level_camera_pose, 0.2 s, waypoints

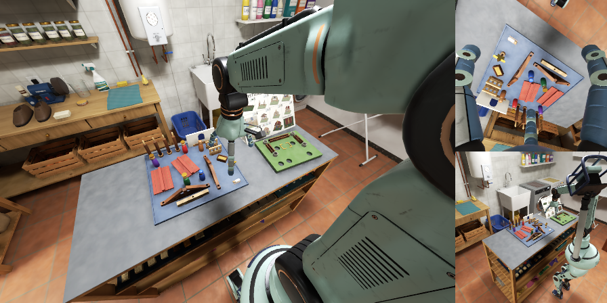R 11 378 354, 0 100 0, -87 0 -48, 142, tips 0 -82 147, 71 41 147, -71 41 147. Base. Camera 684, 0 73 69, 100 0 0
R503595339500600500413500452142t500500500i500500500m500500500 B500500500

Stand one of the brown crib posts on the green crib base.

R501596341499600501413500452130t500512500i490494500m510494500
